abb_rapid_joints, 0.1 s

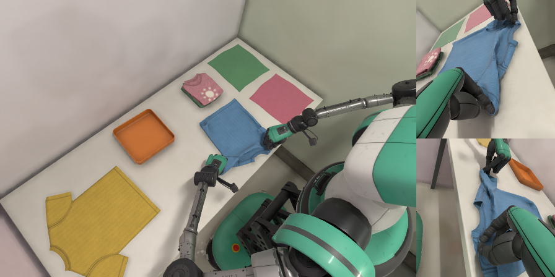R joints -1 81 -39 126 77 -21 -25, 298 -193 16, -2 13 -99, 57 82 10, 0, tips 15 39 124, 17 54 124, 6 44 71, -10 41 63, -21 39 57. L joints 56 52 -87 108 78 -31 -22, 382 51 12, -4 -12 -99, -34 94 -10, 0, tips 7 -53 121, 20 -35 119, 6 -47 62, -10 -43 56, -22 -42 51. Torso joints 277. Base. Camera 235 414 992, 26 -39 -88, -71 -69 10
T_ROB_R: MoveAbsJ [-0.6,80.9,-39.5,125.8,77.1,-21.2,-25.3], vmax, fine, tool0;
T_ROB_R: g_MoveTo 0.0;
T_ROB_R: Set_thumb [15.2,39.3,123.5];
T_ROB_R: Set_index [16.7,53.6,124.4];
T_ROB_R: Set_middle [6.1,44.0,71.2];
T_ROB_R: Set_ring [-9.6,40.6,62.7];
T_ROB_R: Set_little [-20.9,39.3,56.9];
T_ROB_L: MoveAbsJ [56.4,51.9,-87.1,107.7,77.7,-31.0,-21.8], vmax, fine, tool0;
T_ROB_L: g_MoveTo 0.0;
T_ROB_L: Set_thumb [7.1,-53.4,120.7];
T_ROB_L: Set_index [19.6,-35.2,118.8];
T_ROB_L: Set_middle [6.3,-47.1,62.4];
T_ROB_L: Set_ring [-10.4,-42.7,55.9];
T_ROB_L: Set_little [-21.9,-41.6,51.0];
Set_torso [277.1];
Set_base [0.0,0.0,0.0];

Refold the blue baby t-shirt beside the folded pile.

T_ROB_R: MoveAbsJ [-0.5,81.6,-39.2,126.3,77.4,-21.1,-24.9], vmax, fine, tool0;
T_ROB_R: g_MoveTo 0.5;
T_ROB_R: Set_thumb [15.2,41.3,122.5];
T_ROB_R: Set_index [16.7,51.6,123.4];
T_ROB_R: Set_middle [6.1,44.0,69.9];
T_ROB_R: Set_ring [-9.6,40.7,61.5];
T_ROB_R: Set_little [-20.4,39.3,56.5];
T_ROB_L: MoveAbsJ [56.4,51.8,-87.2,107.5,77.9,-31.0,-21.9], vmax, fine, tool0;
T_ROB_L: Set_thumb [17.7,-75.9,109.5];
T_ROB_L: Set_index [22.6,-20.8,109.7];
T_ROB_L: Set_middle [6.4,-45.0,62.4];
T_ROB_L: Set_ring [-10.6,-43.0,55.6];
T_ROB_L: Set_little [-21.5,-41.5,51.0];
Set_base [-0.3,0.0,0.0];
